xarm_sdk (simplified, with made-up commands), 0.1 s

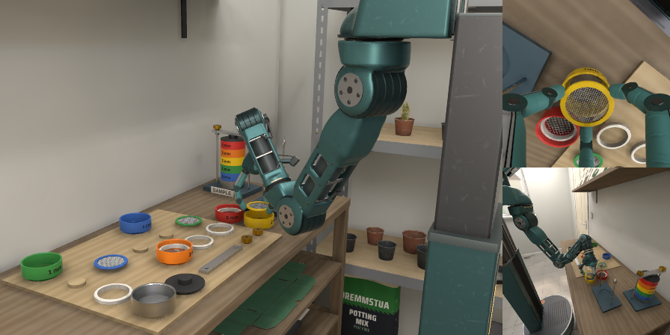R 420 -229 61, 0 0 -100, -6 100 0, 66, tips 0 -40 152, 36 21 152, -37 21 152. Base. Camera -184 979 509, 45 -86 -25, -88 -47 2
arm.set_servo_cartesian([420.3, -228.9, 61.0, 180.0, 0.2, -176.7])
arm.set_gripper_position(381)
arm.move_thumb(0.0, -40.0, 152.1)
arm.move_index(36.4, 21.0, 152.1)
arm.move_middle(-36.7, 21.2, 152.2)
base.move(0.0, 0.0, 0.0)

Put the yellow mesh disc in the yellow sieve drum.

arm.set_servo_cartesian([421.3, -228.8, 57.9, 180.0, 0.2, -176.6])
arm.set_gripper_position(295)
arm.move_thumb(0.0, -30.2, 150.2)
arm.move_index(21.4, 14.0, 148.2)
arm.move_middle(-21.7, 14.2, 148.2)
